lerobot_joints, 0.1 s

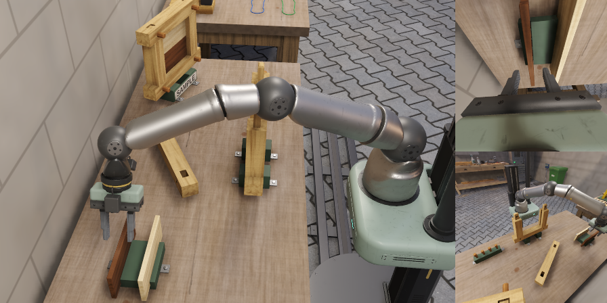R joints -13 60 12 45 11 68 104, 713 294 121, 1 37 -93, -100 -1 -1, 46. Torso joints 412. Base. Camera 394 1011 1006, 7 -76 -65, -100 -9 0
{"j1.pos": -12.9, "j2.pos": 59.9, "j3.pos": 12.2, "j4.pos": 45.3, "j5.pos": 10.8, "j6.pos": 68.4, "j7.pos": 104.5, "grip.pos": 42, "t1.pos": 412.5, "forward.pos": 0.0, "left.pos": 0.0, "turn_left.pos": 0.0}

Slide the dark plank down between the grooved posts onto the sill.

{"j1.pos": -12.9, "j2.pos": 60.1, "j3.pos": 12.2, "j4.pos": 45.3, "j5.pos": 10.8, "j6.pos": 68.1, "j7.pos": 104.4, "grip.pos": 42, "t1.pos": 412.4, "forward.pos": 0.0, "left.pos": -0.2, "turn_left.pos": 0.0}
